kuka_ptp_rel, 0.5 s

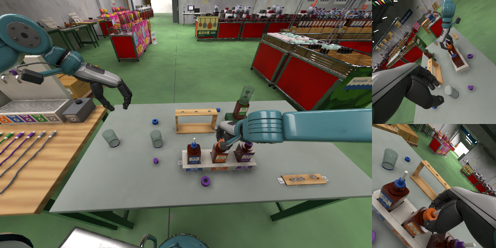R joints 108 32 -110 121 52 -63 81, 476 -64 945, 0 0 -100, 93 36 0, 29, tips 16 25 124, 24 68 126, 6 69 125. L joints 109 78 -81 111 112 -73 -21, 440 310 1093, -1 0 -100, -57 82 0, 26, tips 15 -26 125, 23 -67 125, 6 -67 125. Torso joints 283. Base. Head 12 45. Camera 157 17 1341, 70 15 -70, 21 -98 0

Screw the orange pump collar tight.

R: PTP_REL {A1 -2.81, A2 -12.56, A3 3.65, A4 -6.16, A5 6.14, A6 -27.30, A7 34.85}
R: GRIP(14.0)
R: SET_index({index_x 0.1, index_y -0.9, index_z -0.5})
L: PTP_REL {A1 -0.08, A2 -0.06, A3 -0.09, A4 0.13, A5 -0.13, A6 0.15, A7 0.13}
SET_torso({t1 1.0})
